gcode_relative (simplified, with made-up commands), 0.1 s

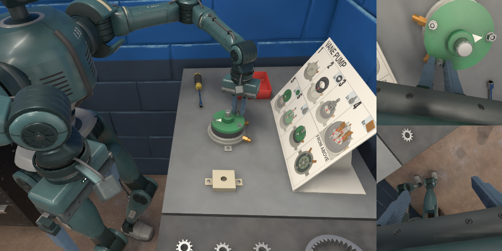R 385 -287 245, 0 0 -100, 0 -100 0, 110. L 511 267 81, 0 -1 -100, -100 8 0, 17. Base. Camera 639 -440 636, -31 69 -66, 93 37 -6

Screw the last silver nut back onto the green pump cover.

T2 G91 G1 X0.0 Y0.4 Z0.2 A0.1 B0.0 C1.3 S1.4
